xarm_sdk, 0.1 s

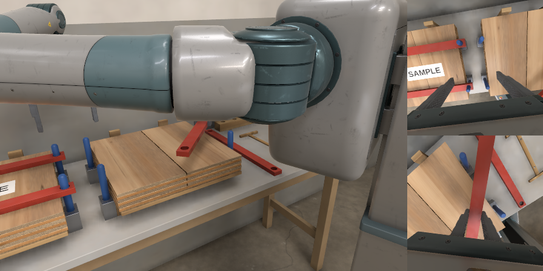R 477 -133 191, 0 -1 -100, -91 -41 0, 36. L 653 237 267, 0 0 -100, -37 -93 0, 128. Base. Camera -85 579 524, 57 -72 -39, -79 -61 -2
right.set_servo_cartesian([476.7, -132.5, 190.7, 179.9, -0.3, -65.9])
right.set_gripper_position(236)
left.set_servo_cartesian([653.1, 236.7, 266.8, 180.0, 0.1, -21.7])
left.set_gripper_position(850)
base.move(0.0, 0.0, 0.0)

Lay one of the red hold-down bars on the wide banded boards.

right.set_servo_cartesian([473.8, -91.7, 190.9, 179.9, -0.3, -77.4])
right.set_gripper_position(1)
left.set_servo_cartesian([653.0, 236.9, 266.5, 179.9, 0.1, -21.7])
base.move(0.0, -0.1, 0.0)
